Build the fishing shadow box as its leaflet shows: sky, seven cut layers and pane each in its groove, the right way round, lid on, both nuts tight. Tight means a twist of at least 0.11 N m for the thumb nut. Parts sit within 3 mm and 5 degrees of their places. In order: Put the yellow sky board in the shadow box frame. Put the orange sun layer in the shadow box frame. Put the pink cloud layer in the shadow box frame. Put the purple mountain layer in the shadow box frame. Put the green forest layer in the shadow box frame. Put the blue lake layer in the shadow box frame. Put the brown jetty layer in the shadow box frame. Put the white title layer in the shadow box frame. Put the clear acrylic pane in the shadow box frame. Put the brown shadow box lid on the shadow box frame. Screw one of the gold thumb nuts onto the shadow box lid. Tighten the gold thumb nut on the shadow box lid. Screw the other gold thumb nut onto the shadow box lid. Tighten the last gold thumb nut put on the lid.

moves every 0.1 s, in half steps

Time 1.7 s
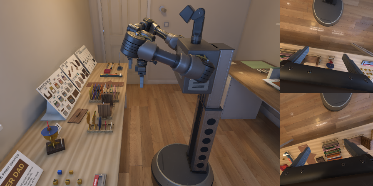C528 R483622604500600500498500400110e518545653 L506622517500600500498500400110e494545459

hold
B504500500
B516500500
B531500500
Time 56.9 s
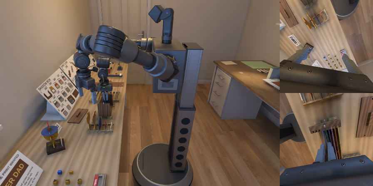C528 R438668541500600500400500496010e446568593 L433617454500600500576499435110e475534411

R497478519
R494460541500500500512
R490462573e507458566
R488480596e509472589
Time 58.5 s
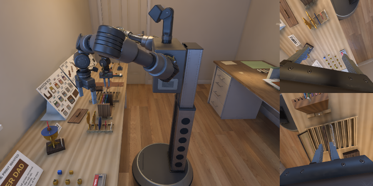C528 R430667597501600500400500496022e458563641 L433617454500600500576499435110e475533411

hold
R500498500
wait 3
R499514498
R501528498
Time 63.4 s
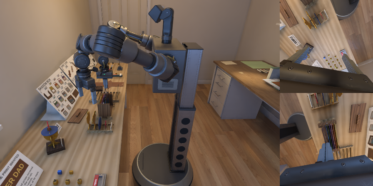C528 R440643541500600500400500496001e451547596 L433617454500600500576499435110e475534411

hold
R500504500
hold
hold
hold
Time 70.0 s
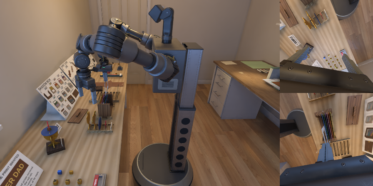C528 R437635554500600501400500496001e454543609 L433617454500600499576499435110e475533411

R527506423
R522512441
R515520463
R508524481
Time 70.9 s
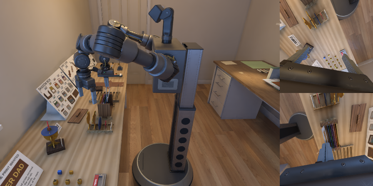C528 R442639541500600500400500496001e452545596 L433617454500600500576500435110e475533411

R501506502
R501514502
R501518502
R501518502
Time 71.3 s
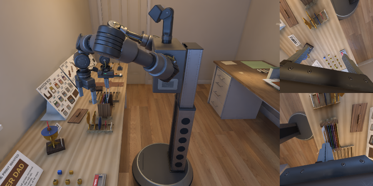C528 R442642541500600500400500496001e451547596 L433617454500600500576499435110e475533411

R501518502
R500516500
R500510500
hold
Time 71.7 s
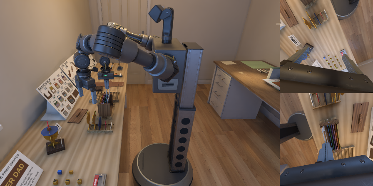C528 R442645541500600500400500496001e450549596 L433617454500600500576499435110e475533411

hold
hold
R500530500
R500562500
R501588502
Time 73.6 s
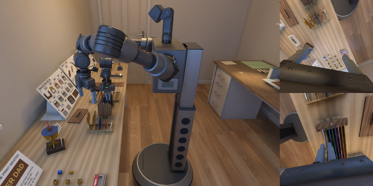C528 R442668541500600499400500496010e446567594 L433617454500600500576499435110e475533411

R503478518
R507460542500500500512
R513460575e508458572
R519478598
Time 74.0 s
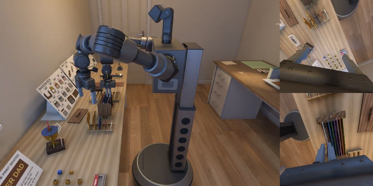C528 R443663548500600499400500496014e447562601 L433618454500600500576500435110e475533411

R520492615
R521498619
R521500619502500499500
R522500616
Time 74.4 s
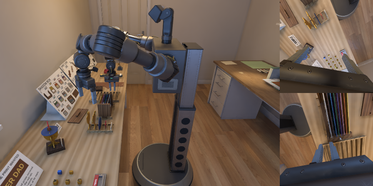C528 R448662571500600499400500496022e451560623 L433617454500600500576499435110e475534411

R520502610e538492598
R518506601
R514512587
R514518569
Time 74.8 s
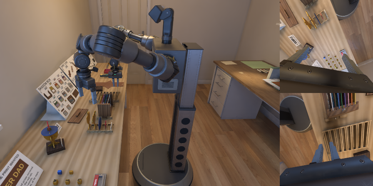C528 R451663591500600500400500496022e459560641 L433617454500600500576500435110e475534411

R511520549
R507520533
R502512516
hold
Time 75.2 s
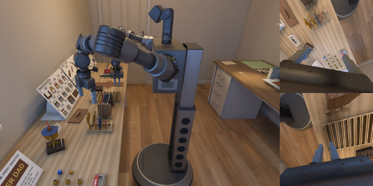C528 R453666598500600500400500496022e462563648 L433617454500600500576499435110e475534411

hold
hold
R500514500e497520503
R500528500e498542509
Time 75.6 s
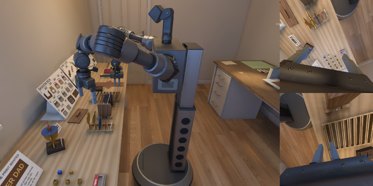C528 R453667598500600500400500496022e462564648 L433617454500600500576500435110e475533411

R500532500
R501524502
hold
hold
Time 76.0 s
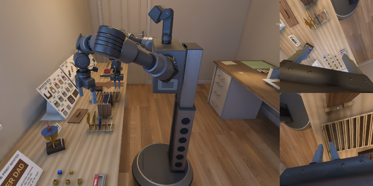C528 R453672598500600500400500496022e462570649 L433617454500600499576499435110e475534411

hold
R500500500500500500478
hold
hold
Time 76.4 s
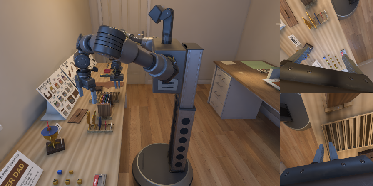C528 R453672598500600500400500496011e462570649 L433617454500600500576499435110e475534411

hold
hold
hold
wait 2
R500472500
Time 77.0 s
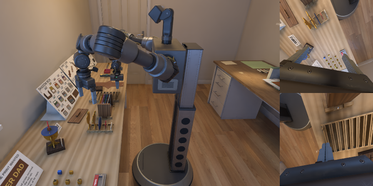C528 R453672598500600500400500496001e462570649 L433617454500600500576499435110e475534411

R500444500
R499414498
R502402499
R499388498e526416506
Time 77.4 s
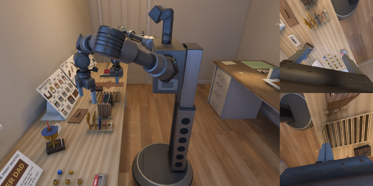C528 R453658598500600500400500496001e465560651 L433617454500600500576499435110e475534411

R498388492e527416499
R496398468e512422476
R492420438e491440451
R486448408e469456419
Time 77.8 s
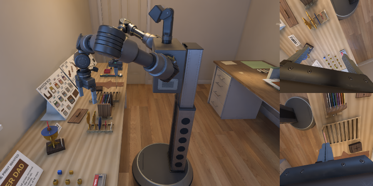C528 R452638593500600500400500496001e467545647 L433617454500600499576499435110e475534411

R484476392e456474402
R484494384e453488392
R485500386e458496393
R485502386e464500392
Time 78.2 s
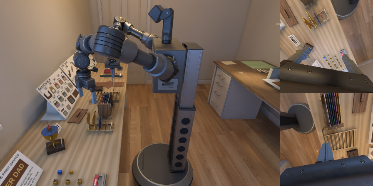C528 R449635571500600500400500496001e459541626 L433618454500600499576499435110e475534411

R485500388e470500394
R487500394e478502400
R488500406
R490506420
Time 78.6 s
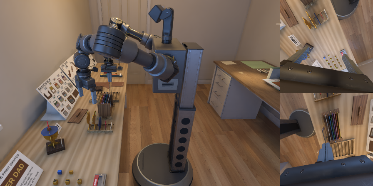C528 R446635550500600501400500496001e454542606 L433617454500600499576499435110e475533411

R492512438
R494520462
R497524480
R498518494
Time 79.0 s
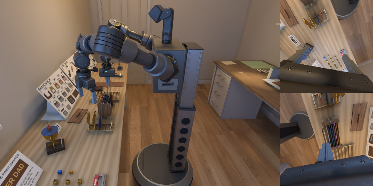C528 R444639541500600500400500496001e452545597 L433617454500600500576499435110e475533411

hold
hold
hold
hold
R500506500
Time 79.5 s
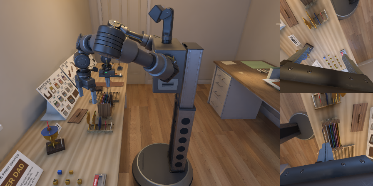C528 R444640541500600500400500496001e452546597 L433617454500600500576499435110e475533411

R500512500
R502516499
R502516499
R501516502
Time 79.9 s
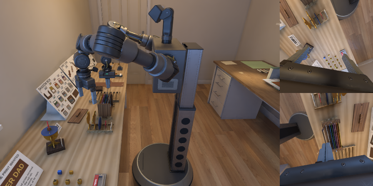C528 R444642541500600500400500496001e451548596 L433617454500600500576499435110e475533411

R501516502
R500512500498500501500
hold
hold
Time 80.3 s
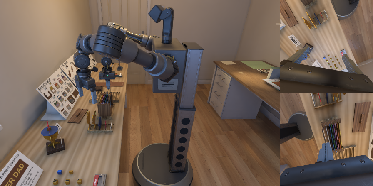C528 R444645541500600500400500496001e450549597 L433617454500600499576499435110e475534411

hold
R499530498
R500560500
R502586499
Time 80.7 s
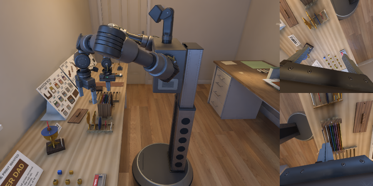C528 R444650541500600500400500496001e449553596 L433617454500600500576500435110e475534411

R500588500
R502578499
R502558499
R502534499
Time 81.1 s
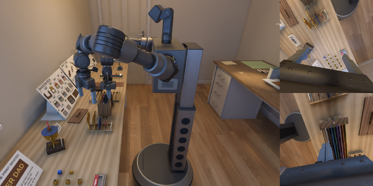C528 R444665541500600500400500496001e447565594 L433617454500600500576499435110e475533411

R499520498500500500514e499510490
R499508498500500500509
hold
hold
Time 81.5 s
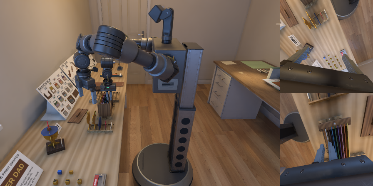C528 R444668541500600500400500496010e446566593 L433617454500600500576499435110e475534411

R501500502
hold
hold
hold
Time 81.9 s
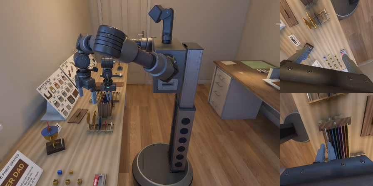C528 R444668541500600500400500496010e446566593 L433617454500600500576499435110e475534411

R500480500
R500460500
R500444500
R502440501
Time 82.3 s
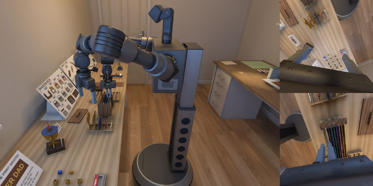C528 R444660541500600500400500496010e447562594 L433617454500600500576499435110e475534411

R501440502
R500448500
R500470500
R500488500
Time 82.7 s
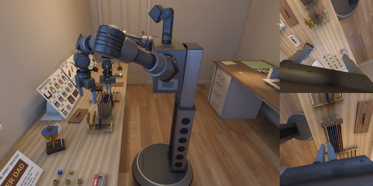C528 R445652541500600500400500496010e449554596 L433617454500600500576499435110e475534411

hold
hold
B502500505
B509500519
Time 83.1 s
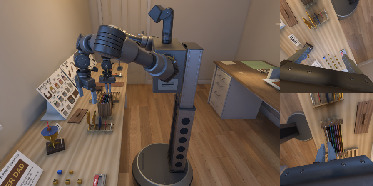C528 R444652540500600500400500495010e448554595 L434617453500600499576499436110e475534411

R499500498 L499500498500498500500 B519501537
R497502495 L497504495 B526501551
L494506491 B528501555
B526501552
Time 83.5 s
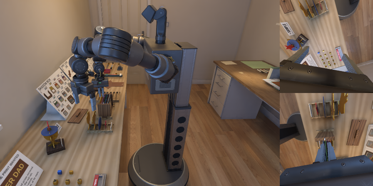C528 R433652523500600500402500481010e431555580 L435618435501600500585499448110e482534401

R504498501500498500500 B520501540
B510500520
R506496507 L506494509
L503496510
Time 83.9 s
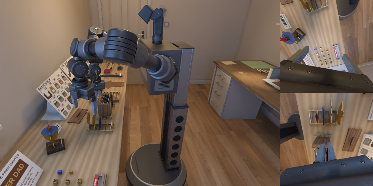C528 R430652516500600500403500475010e423554570 L437617429500600500588500453110e487534396

hold
hold
hold
hold
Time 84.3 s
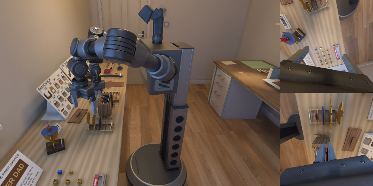C528 R430652516500600500403500475010e423554571 L437618429500600500588499453110e486534396

hold
hold
hold
hold
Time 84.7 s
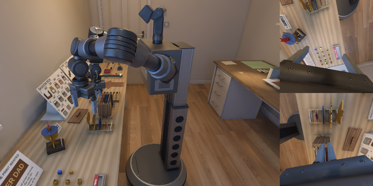C528 R430652517500600500403500475010e423554571 L437617429500600499588499453110e486534396

R476504504500504500530
R451508509500508500500
R424512516500512500500
R408514518500516500500
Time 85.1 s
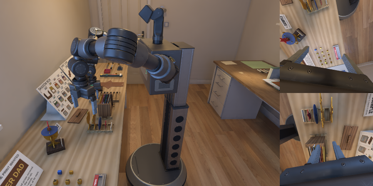C528 R420653518500600500402500481040e422556573 L437617429500600500588500453110e486534396

R395516519500518500500
R391516518500518500500
R390518520501518502500
R390524520501518502500
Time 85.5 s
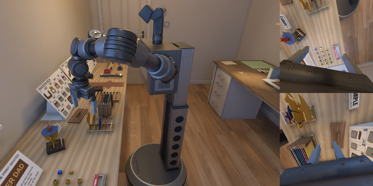C528 R401657522501600500400501491040e421560574 L437617429500600500588500453110e486534396

R397540518501518502500
R411558517501518502500
R443578511501518502500
R476590502501516502500
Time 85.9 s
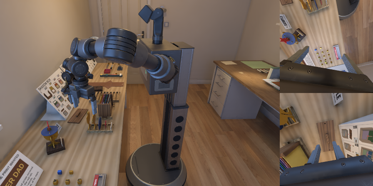C528 R383669526501600500400501505040e421571568 L437618429500600500588499453110e486534396

R498590501501512502500
R501576498
R502558499
R502544499498500501500
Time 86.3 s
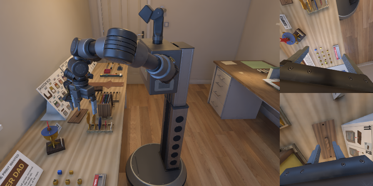C528 R383683525500600500400500509040e421583565 L437617429500600500588499453110e486534396

R500524500
hold
hold
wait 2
R501520502
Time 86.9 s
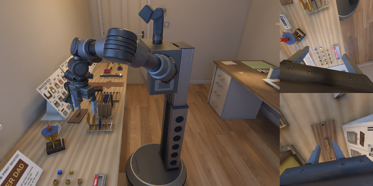C528 R383685525500600500400500509040e421586565 L437617429500600500588499453110e486534396

R499538504
R501550504e508546492
R499544504
R501536502
